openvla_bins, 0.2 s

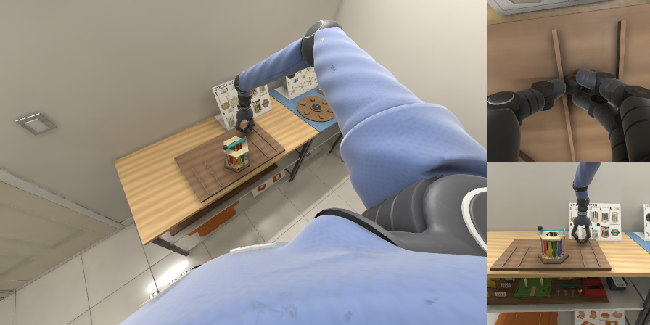R 6 -223 1172, 0 56 83, 90 -36 24, 10, tips 0 -15 175, 15 18 177, -15 16 177. Base. Head -20 55. Camera 889, 0 -57 -82

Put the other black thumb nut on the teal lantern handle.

128 128 128 128 128 128 0 128 128 128 128 128 128 128 128 128 128 128 128 128 128
